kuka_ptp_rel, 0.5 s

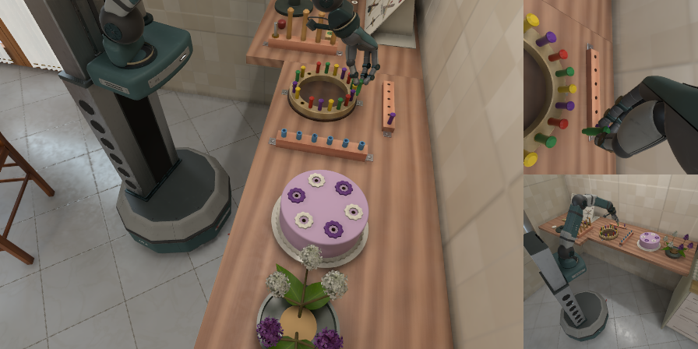R joints -14 34 84 23 -47, 716 152 998, 29 -38 -88, 63 76 -12, 7, tips 15 35 124, 21 56 126, 4 56 125. Torso joints 589. Base. Camera 804 -607 1537, -27 53 -80, 89 45 0

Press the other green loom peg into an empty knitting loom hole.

PTP_REL {A1 0.77, A2 -15.90, A3 24.93, A4 -9.20, A5 -0.15}
GRIP(0.0)
SET_thumb({thumb_x 0.1, thumb_y 1.4, thumb_z -0.2})
